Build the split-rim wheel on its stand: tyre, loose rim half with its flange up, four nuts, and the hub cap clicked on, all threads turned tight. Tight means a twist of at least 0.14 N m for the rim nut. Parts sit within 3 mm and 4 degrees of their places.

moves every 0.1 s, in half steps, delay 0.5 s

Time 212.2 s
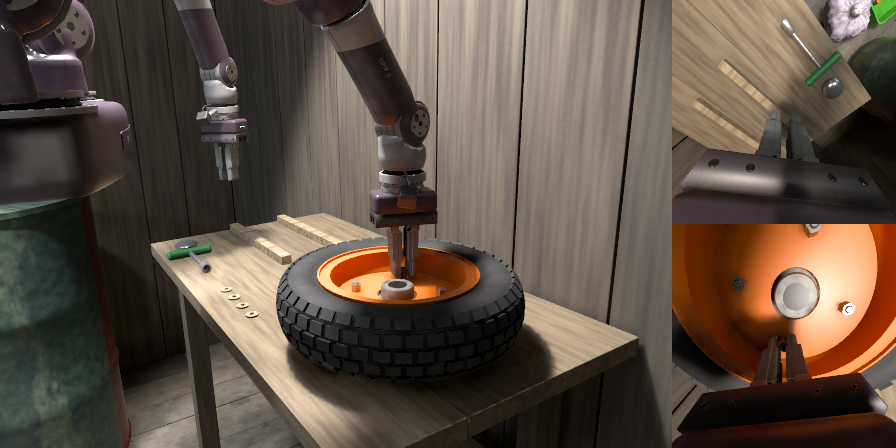C515 R524573442500600499400500497012e489466412 L437551542500600500409500542013e421435508

R497502497501622499500
R497502497500622497500
R497502497499622499500
R496502498499620499500
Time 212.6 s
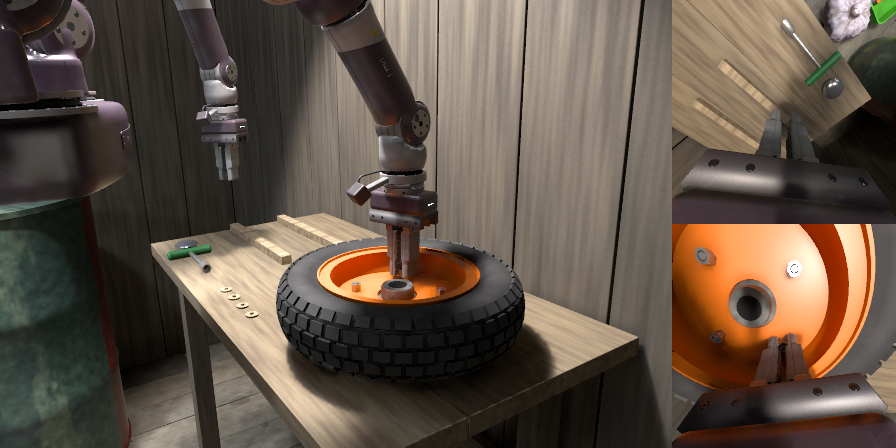C515 R524573442500600499434500575012e489466412 L437551542500600500409500542013e421435508

R496502498500620497500
R497502500501620499500
R497502500500620500500
R497502500500620500500
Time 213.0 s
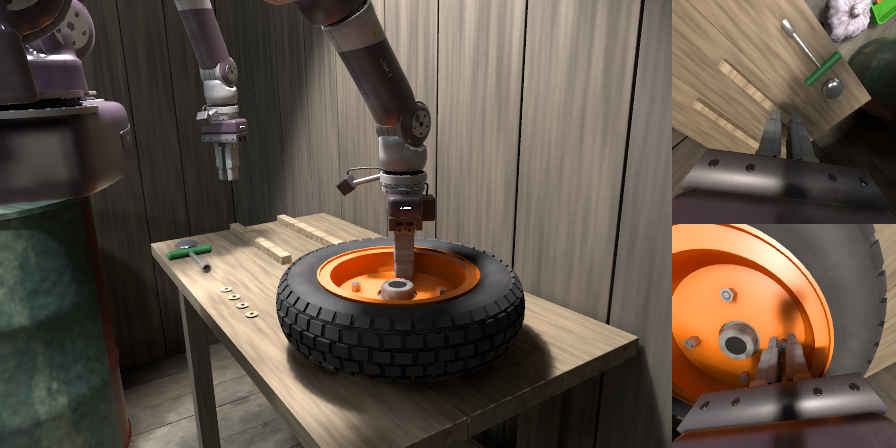C515 R524574442500600499528501596012e489466412 L437551542500600500409500542013e421435508

R497502500500622497500
R497502500500622497500
R497502500501614499500
R497502500500580500500
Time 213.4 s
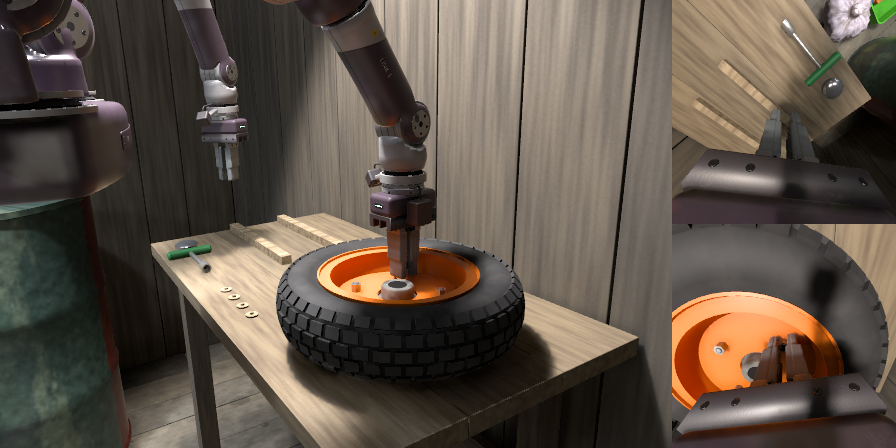C515 R524574442499600499592501540012e489466412 L436551542500600500409500542013e421435508

R497502500500542500510
R499502499500516500508
hold
hold
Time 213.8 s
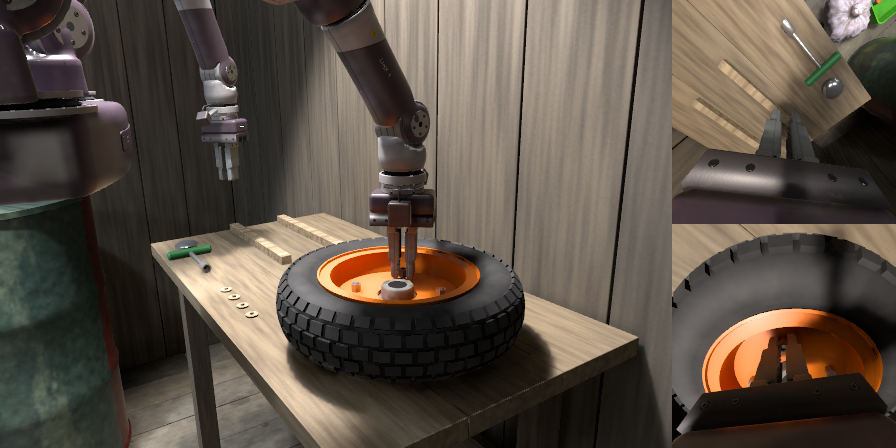C515 R524574442500600499594500465012e489466412 L436551542500600500409500542013e421435508

R499498499501492499500
R499498499501452499500
R499498499501408501500
R500498497500386503500
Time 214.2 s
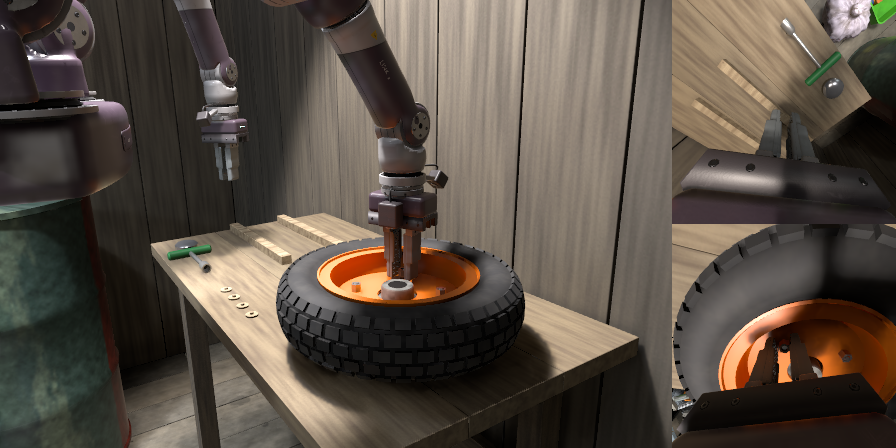C515 R524574442499600499580500440020e489466412 L437552542500600500409500542013e421435508

R500498497501382501500
R500498497501382501500
R497498497500382500500
R499498499500382500500
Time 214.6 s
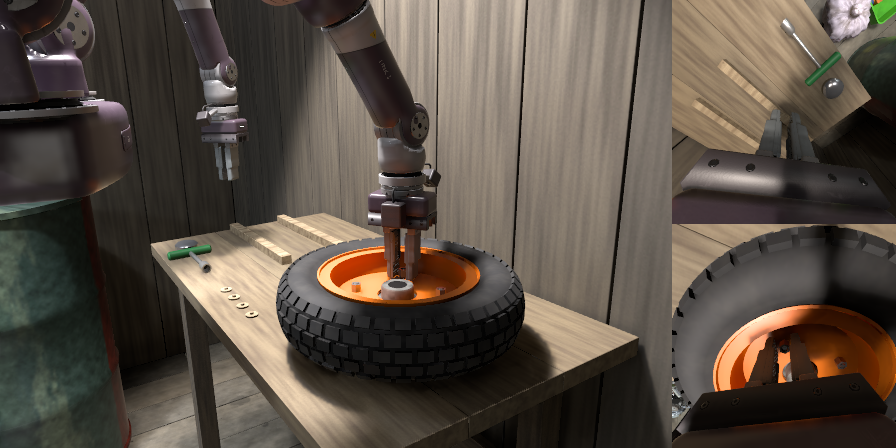C515 R524574442500600500596500470020e489466412 L436551542500600500409500542013e421435508

R499496499501382501500
R500498497500382503500
R500498497500382503500
R497498497501384501500
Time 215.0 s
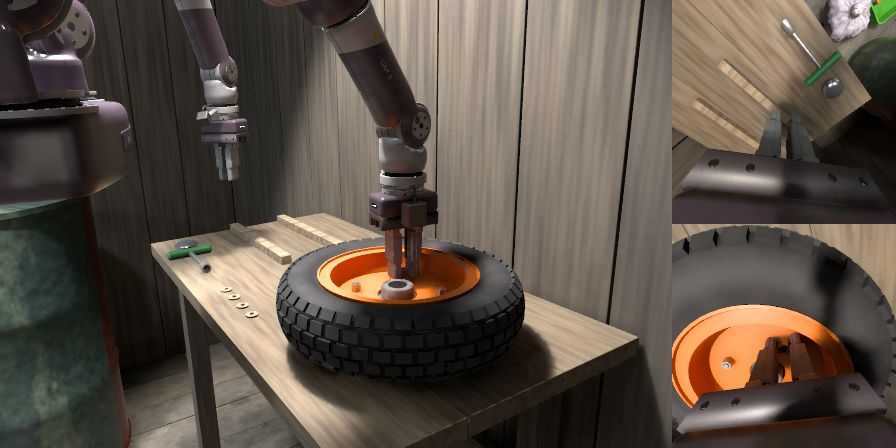C515 R524574442500600499584501554020e489466412 L437551542500600500409500542013e421435508

R499498499501384501500
R497498497501382501500
R497498497500382500500
R499498499500382500500
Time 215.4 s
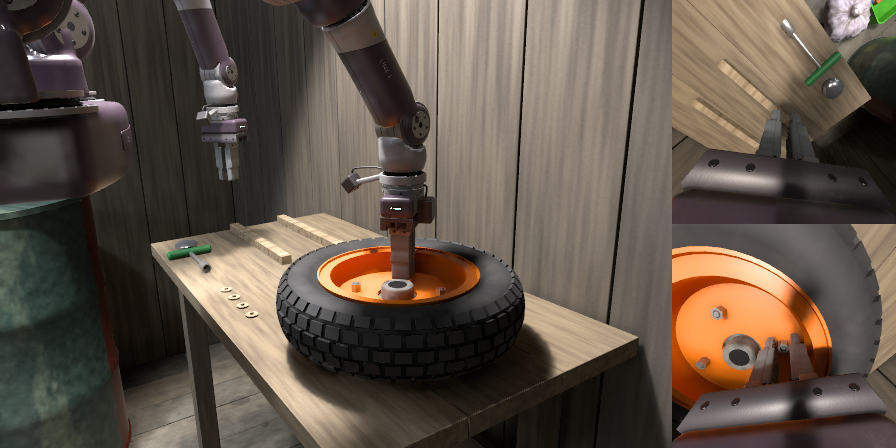C515 R524574442499600499523501597020e489466412 L437551542500600500409500542013e421435508

R499498499501382501500
R500498497501382501500
R500498497500382500500
R499498499500382500500
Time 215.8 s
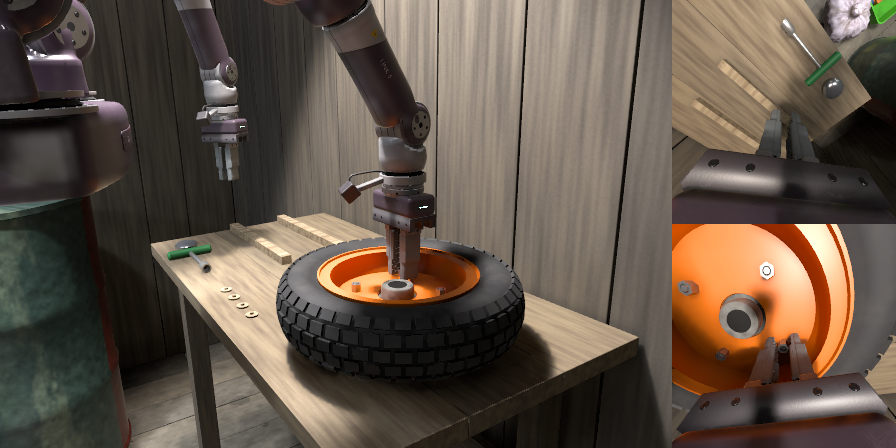C515 R524574442500600500432500573020e489465412 L437551542500600500409500542013e421435508

R497498497499382501500
R499498496500382503500
R500498497501382501500
R500496497501384501500
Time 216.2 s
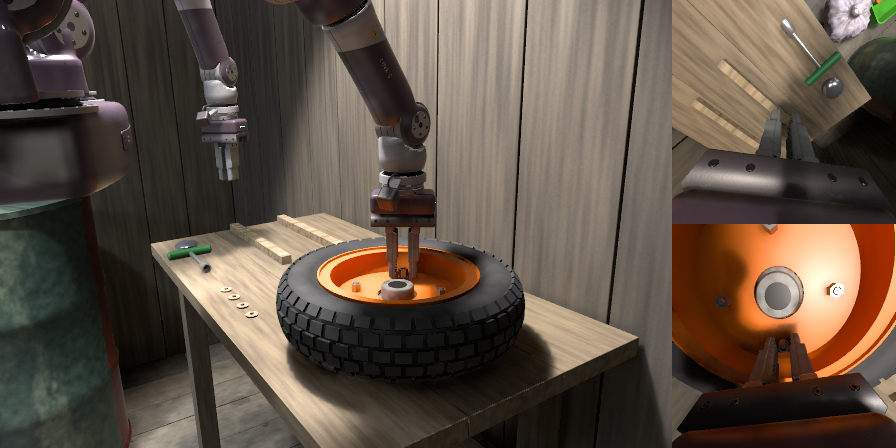C515 R524574442500600500400500495020e489465412 L437551542500600500409500542013e421435508

R499496499501390501487
R499498499500432500500
R499498499501474499500
hold
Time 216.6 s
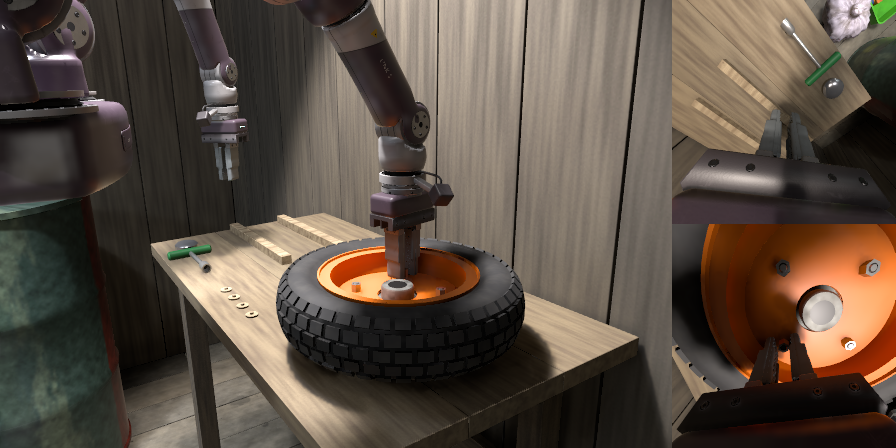C515 R524574442499600499432499427020e489466412 L436551542500600500409500542013e421435508

R499498499500508500500
R499498499500550500500
R499498499500596500500
R499498499499616499500
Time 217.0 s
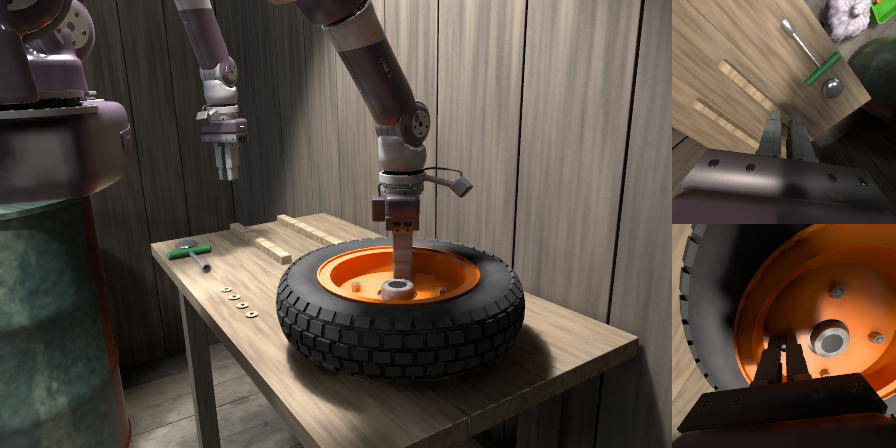C515 R524574442500600499488499401012e489465412 L436551542500600500409500542013e421435508

R499498499499620499500
R499498499499620499500
R499498499499622499500
R499498499500622497500
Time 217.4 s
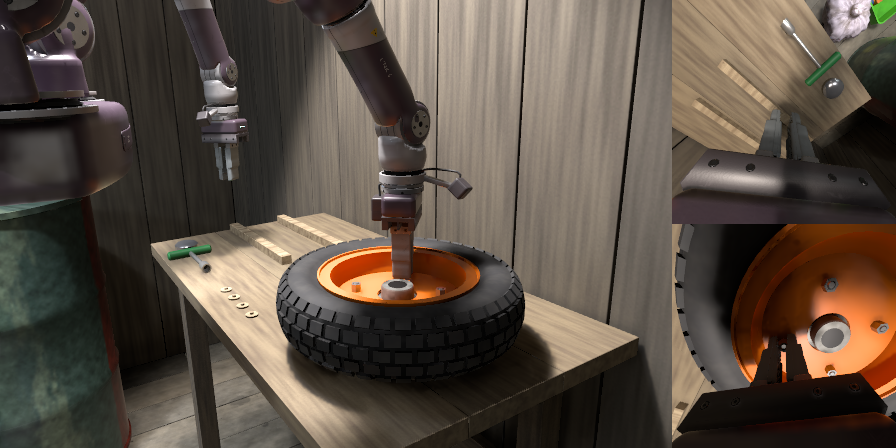C515 R524574442499600500454499411012e489465412 L437551542500600500409500542013e421435508

R499498499500620497500
R497498497500620500500
R497498497500620500500
R497498497499620499500
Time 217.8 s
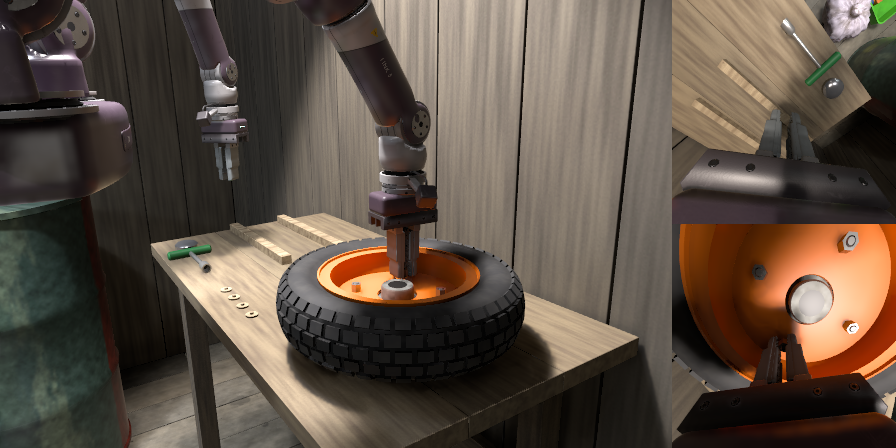C515 R524574442499600499405499469012e489465412 L437551542500600500409500542013e421435508

R497498497500620497500
R497498497500622497500
R496500498500622500500
R496500498500620500500
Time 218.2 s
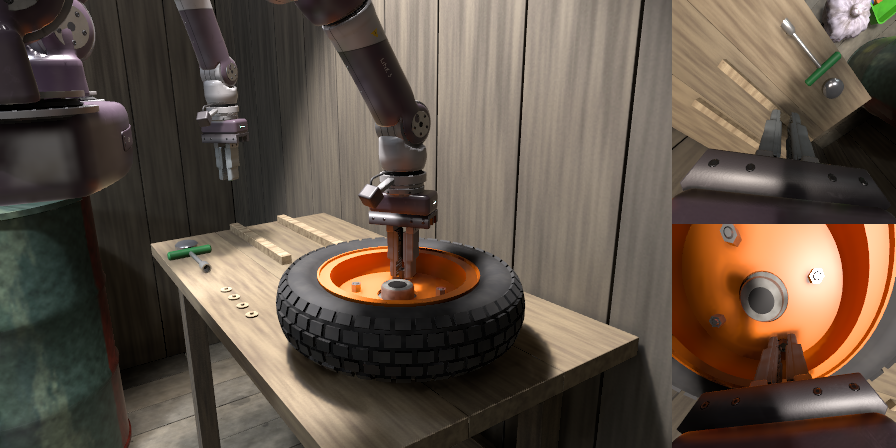C515 R524574442499600499423500564012e489465412 L437551542500600500409500542013e421435508

R496500498500620497500
R497498500499622499500
R497498500500622500500
R497498500501622499500
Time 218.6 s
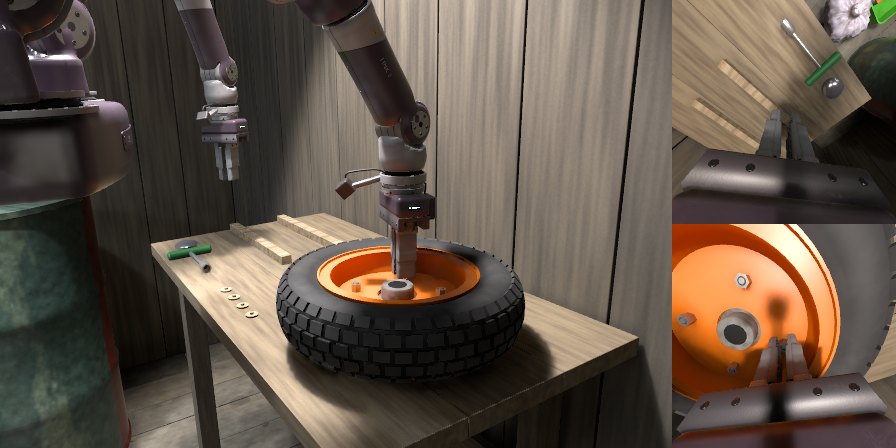C515 R524574442499600499502501600012e489465412 L437551542500600500409500542013e421435508

R497498500500620497500
R497498500500620497500
R497498500501612499500
R497498500500572500500
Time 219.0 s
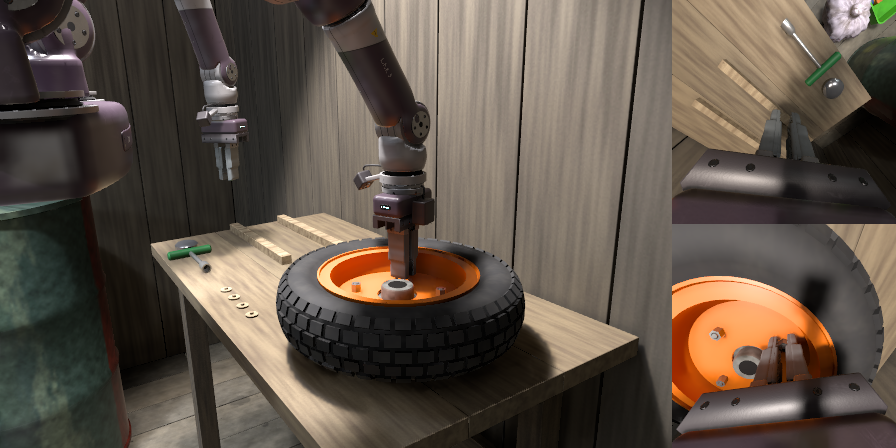C515 R524574442499600499579501561012e489465412 L437551542500600500409500542013e421435508

R497498500500528500500
hold
hold
R497498500501498499510
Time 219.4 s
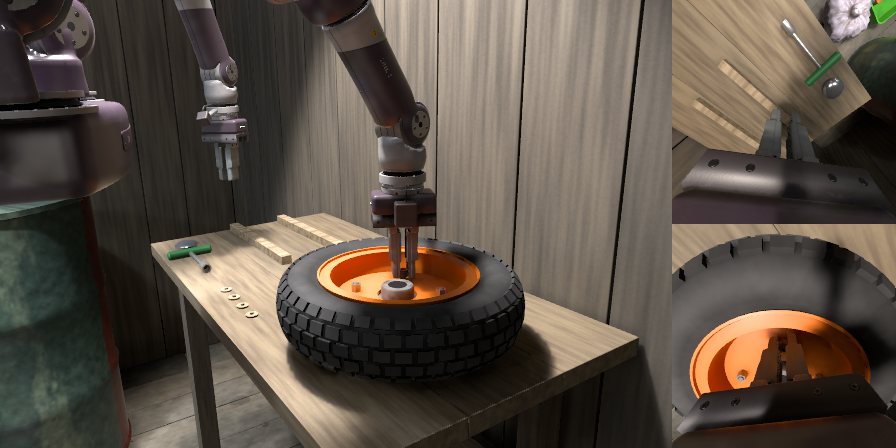C515 R524574442500600499598500479012e489465412 L437551542500600500409500542013e421435508

R497498500501498499508
R499498499
hold
R500500497500492500500
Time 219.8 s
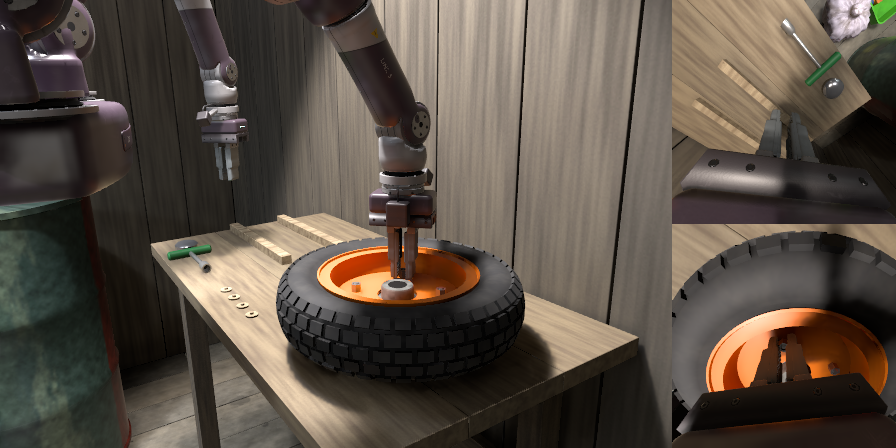C515 R524574442499600499594500467012e489465412 L437551542500600500409500542013e421435508

R500500497501452501500
R499498499501408501500
R499498499501386501500
R499498499500382500500
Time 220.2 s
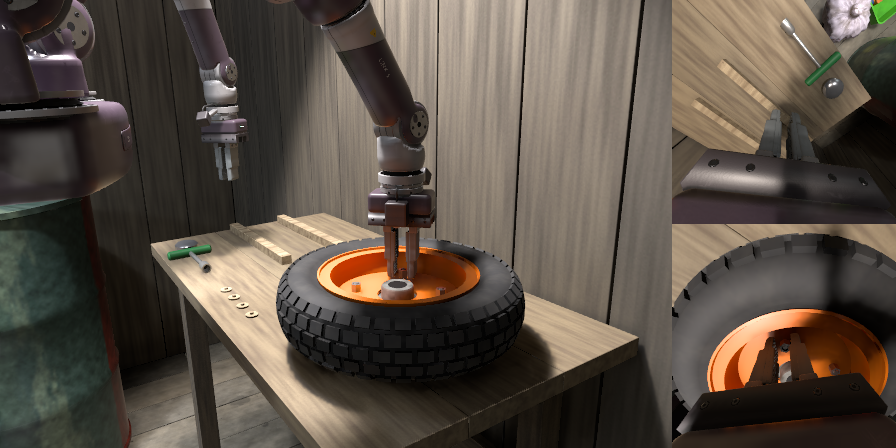C515 R524574442500600499595500468020e489465412 L436552542500600500409500542013e421435508

R500498497500382500500
R499498496500384503500
R499498496500382503500
R499498499501382501500
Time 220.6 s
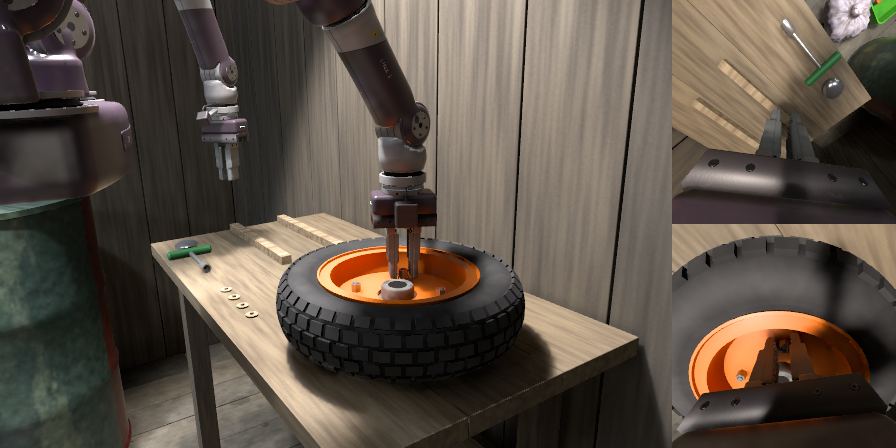C515 R524574442499600500597501523020e489465412 L437551542500600500409500542013e421435508

R499498499501382501500
R499498499501382501500
R499498499500382500500
R500498497500382500500e496506498 Le503502503
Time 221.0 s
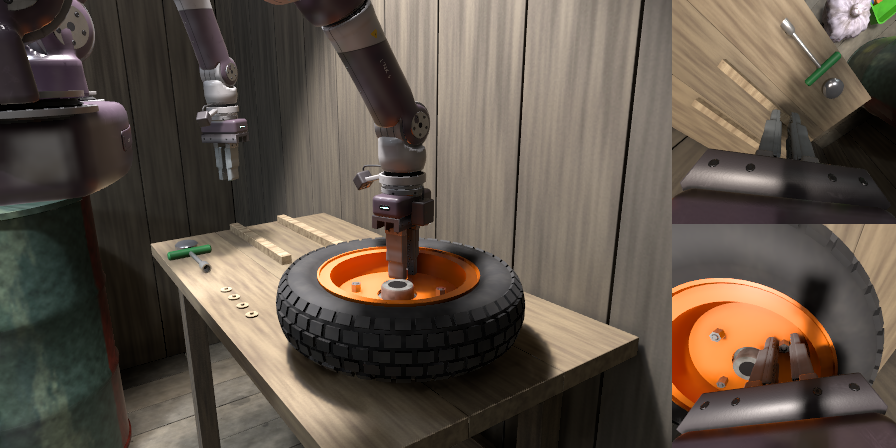C515 R524574442499600499545501589020e489466412 L437551542500600500409500542013e421435508

R500498497501382501500
R499498496500384503500
R497498497499384501500
R497498497500382500500
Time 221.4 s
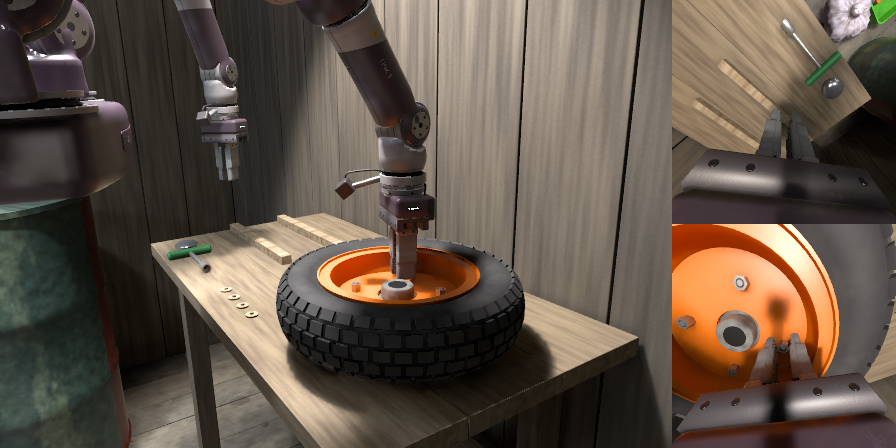C515 R524574442500600499460500592020e489465412 L437551542500600500409500542013e421435508

R499498499501382501500
R499500499501382501500
R500500497501384501500
R499498496501382501500
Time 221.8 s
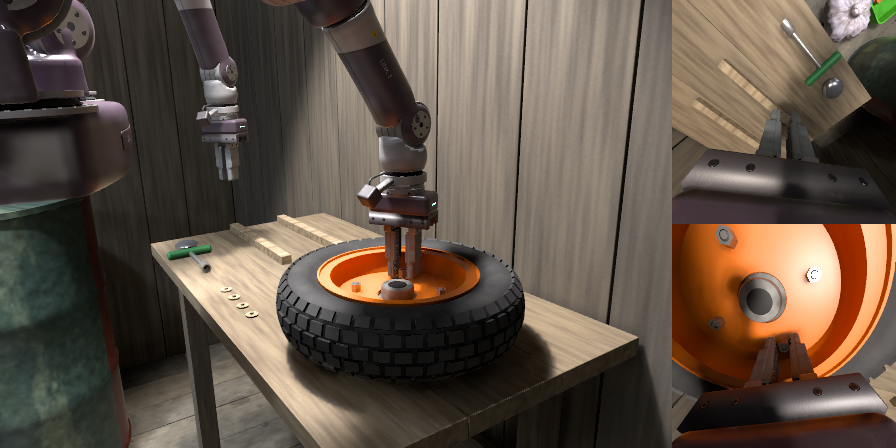C515 R524574442499600499408500539020e489466412 L437551542500600500409500542013e421434509

R497496497500384500500
R499498499500382500500
R499498499501382501500
R500498497501392501487
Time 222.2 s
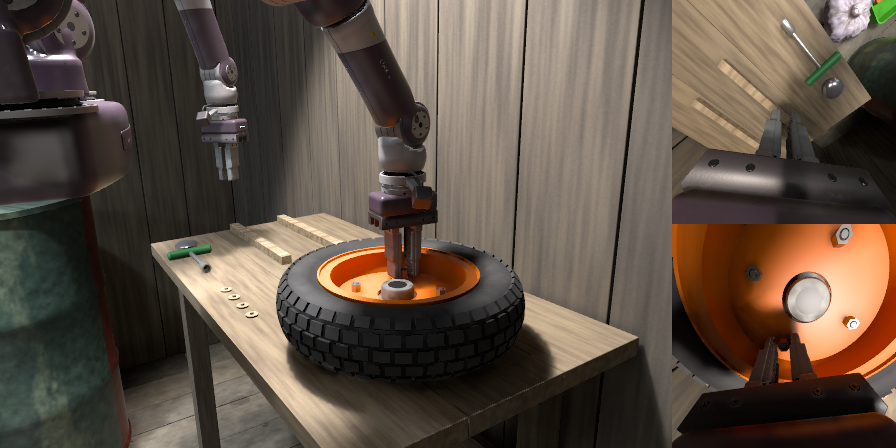C515 R524574442499600499417499445020e489466412 L437551542500600500409500542013e421434509

R500498497500432500500
R499498499500474500500
R499498499
hold
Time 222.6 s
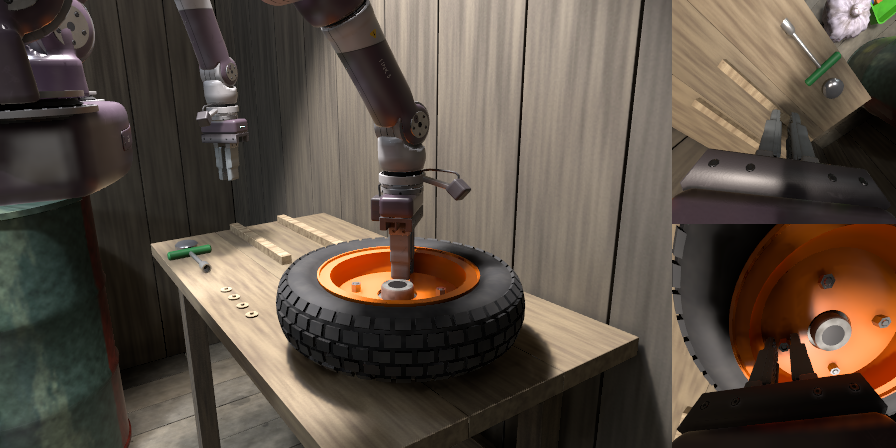C515 R524574442500600499478499402020e488466412 L436551542500600500409500542013e421434509

hold
R499498499500508500495
R499498499501548499500
R499498499501594499500
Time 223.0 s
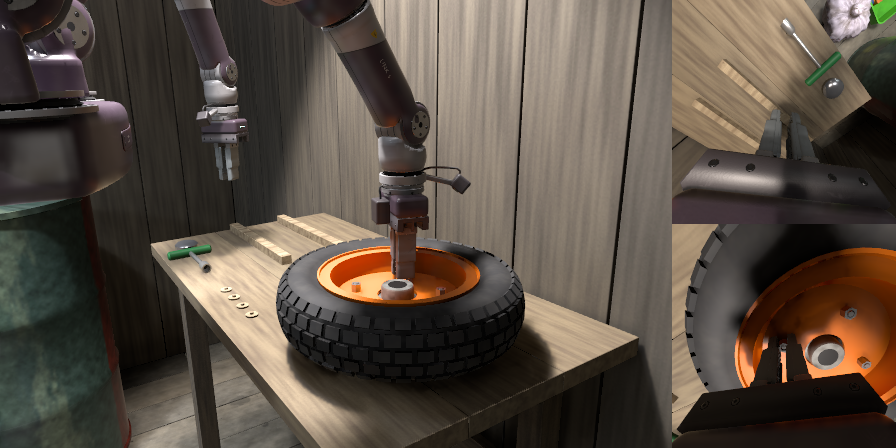C515 R524574442499600499519499402012e489466412 L437551542500600500409500542013e422434509

R499498499499616499500
R499498499499620499500
R499498499499620499500
R499498499499618499500
R499498499500618497500
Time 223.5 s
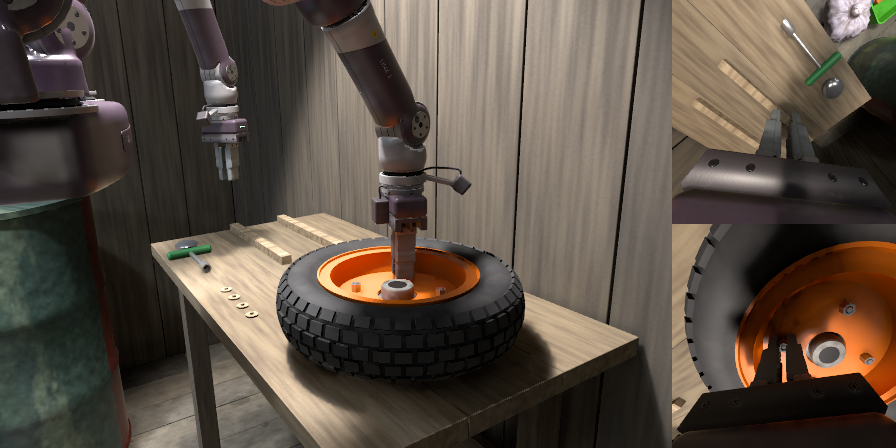C515 R524574442500600500496500400012e489466412 L437551542500600500409500542013e421434509

R499498499500618497500
R499498499500620500500
R499498499500620500500
R499498499501620499500
